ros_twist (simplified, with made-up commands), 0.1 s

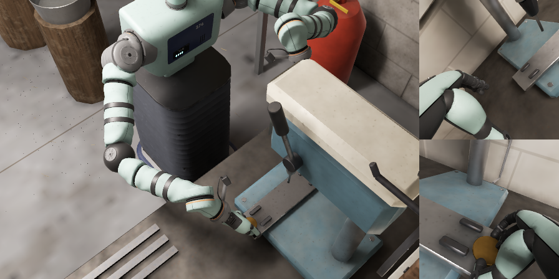R 668 -237 54, -1 50 -87, 100 2 0, 24, tips 14 14 90, 14 64 91, 5 37 61. L 527 97 236, 0 0 -100, -100 0 0, 81, tips 13 10 103, 18 -89 104, 3 -90 105. Camera 1024 -632 1292, -44 33 -83, 64 77 -3

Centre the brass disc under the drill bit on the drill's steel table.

right_twist: {linear: {x: 0.002, y: 0.000, z: 0.028}, angular: {x: 0.00, y: 0.00, z: 0.00}}
right_gripper: {position: 0.009}
right_thumb: {thumb_x: 0.000, thumb_y: 0.000, thumb_z: 0.000}
right_index: {index_x: 0.000, index_y: -0.009, index_z: 0.008}
right_middle: {middle_x: 0.000, middle_y: 0.001, middle_z: -0.012}
left_twist: {linear: {x: 0.000, y: 0.000, z: 0.000}, angular: {x: 0.00, y: 0.00, z: 0.00}}
left_gripper: {position: 0.081}
left_thumb: {thumb_x: 0.000, thumb_y: 0.000, thumb_z: 0.000}
left_index: {index_x: 0.000, index_y: 0.000, index_z: 0.000}
left_middle: {middle_x: 0.000, middle_y: 0.000, middle_z: 0.000}
